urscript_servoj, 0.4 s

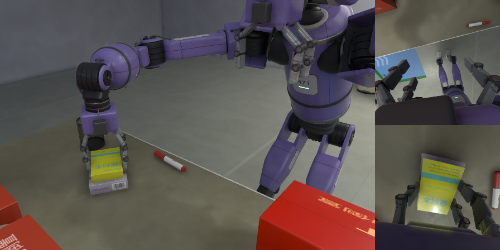R joints 94 66 -55 74 83 -93 -28, 695 -293 52, 0 0 -100, -84 54 0, 83. L joints 149 69 -84 108 123 -97 73, 484 69 328, 0 0 -100, 0 -100 0, 128. Torso joints 382. Camera 1090 379 530, -66 -60 -44, -67 75 -1
servoj([1.6480, 1.1510, -0.9558, 1.2956, 1.4461, -1.6297, -0.4955]) # right
rq_move(90) # right
servoj([2.5986, 1.2027, -1.4623, 1.8898, 2.1449, -1.6891, 1.2706]) # left
rq_move(0) # left
set_torso([0.382])

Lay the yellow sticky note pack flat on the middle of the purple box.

servoj([1.6479, 1.1482, -0.9562, 1.2946, 1.4466, -1.6294, -0.4981]) # right
rq_move(30) # right
